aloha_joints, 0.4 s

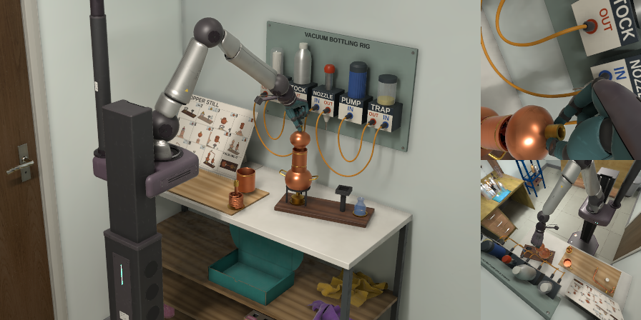R joints 33 28 8 101 -131 -18 76, 582 -212 335, 17 -36 -92, 90 43 0, 7, tips 15 31 124, 15 60 126, 6 45 62, -10 43 56, -22 42 51. Torso joints 846. Base. Camera -1631 -1690 1354, 72 57 -40, 63 -78 1
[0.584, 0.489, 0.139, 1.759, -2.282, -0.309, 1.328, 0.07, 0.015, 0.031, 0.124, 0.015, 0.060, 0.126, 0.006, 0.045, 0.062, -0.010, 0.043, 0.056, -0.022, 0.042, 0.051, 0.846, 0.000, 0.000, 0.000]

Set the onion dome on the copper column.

[0.651, 0.542, 0.217, 1.770, -2.210, -0.254, 1.219, 0.00, 0.016, 0.045, 0.120, 0.017, 0.047, 0.121, 0.006, 0.045, 0.062, -0.011, 0.043, 0.055, -0.022, 0.042, 0.051, 0.846, 0.000, 0.000, 0.000]
